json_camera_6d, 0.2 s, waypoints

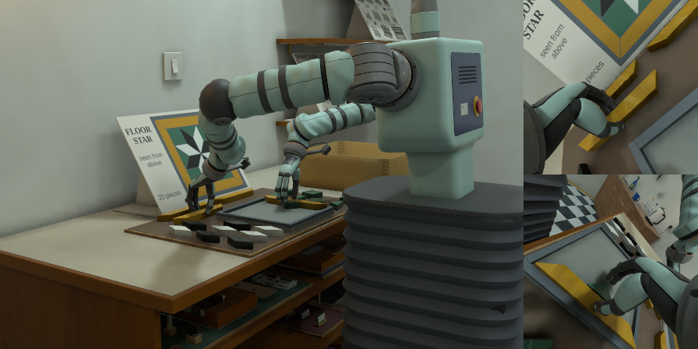R 75 62 1732, 1 98 18, -55 15 -82, 42, tips 13 12 104, 20 67 105, 6 66 105. L -159 95 1674, 0 98 18, 84 10 -54, 21, tips 13 -22 104, 19 -55 105, 5 -56 105. Base. Camera 423, 0 -98 -18
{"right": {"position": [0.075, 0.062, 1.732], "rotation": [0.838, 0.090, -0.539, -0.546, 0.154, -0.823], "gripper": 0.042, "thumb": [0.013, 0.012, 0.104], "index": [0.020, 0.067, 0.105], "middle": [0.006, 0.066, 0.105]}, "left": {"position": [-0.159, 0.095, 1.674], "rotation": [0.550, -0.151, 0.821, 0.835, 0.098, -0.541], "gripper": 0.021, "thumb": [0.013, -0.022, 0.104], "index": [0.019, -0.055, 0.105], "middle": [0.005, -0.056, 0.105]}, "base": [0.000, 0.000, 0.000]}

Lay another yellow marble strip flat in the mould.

{"right": {"position": [0.075, 0.061, 1.734], "rotation": [0.834, 0.092, -0.544, -0.551, 0.154, -0.820], "gripper": 0.044, "thumb": [0.013, 0.011, 0.104], "index": [0.020, 0.068, 0.105], "middle": [0.006, 0.067, 0.105]}, "left": {"position": [-0.159, 0.094, 1.675], "rotation": [0.550, -0.149, 0.822, 0.835, 0.101, -0.540], "gripper": 0.006, "thumb": [0.014, -0.037, 0.100], "index": [0.019, -0.049, 0.103], "middle": [0.005, -0.049, 0.103]}, "base": [0.000, -0.001, 0.000]}
